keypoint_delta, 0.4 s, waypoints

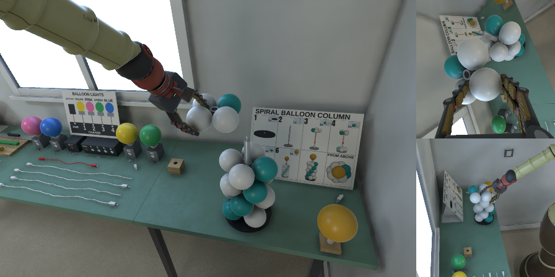R -74 406 649, 38 83 41, -49 56 -67, 78. Camera 822, -6 60 80, 99 10 0

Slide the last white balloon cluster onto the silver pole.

R563453472530504457512495491
